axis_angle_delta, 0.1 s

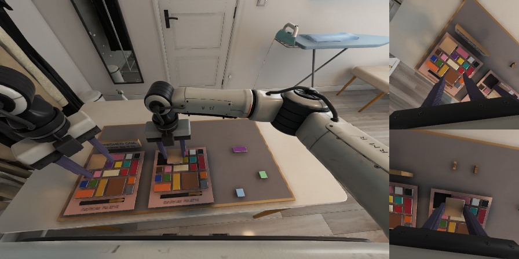R 396 78 861, -1 -1 -100, 9 -100 1, 57. L 316 289 934, 0 -1 -100, 79 -61 1, 55. Base. Head 0 50. Camera 147 0 1304, 64 0 -77, 0 -100 0

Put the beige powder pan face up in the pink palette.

right position: 0.2 3.4 -0.3; rotation: 0.69 -0.73 -0.04 0.7; gripper: 5.0
left position: 0.0 1.0 0.1; rotation: 0.21 0.01 -0.98 2.5
base: 0.0 0.0 0.0
